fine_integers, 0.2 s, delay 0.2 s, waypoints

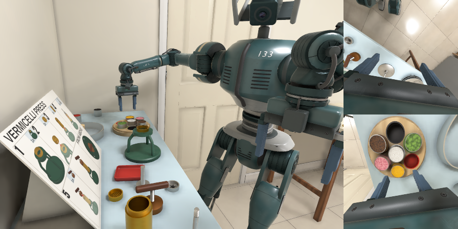R 264 -574 107, -1 1 -100, 97 -23 -1, 64. L 386 262 216, 0 0 -100, 0 100 0, 110. Base. Camera 798 358 417, -65 -70 -31, -74 67 4
26436,-57406,10674,-24512,-19465,-30,6401,38637,26206,21560,-18,31410,4,11000,0,0,0

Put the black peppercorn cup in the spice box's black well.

27842,-62531,10605,-25205,-18601,20,6401,38663,26292,21517,-22,31411,5,11000,33,4,5
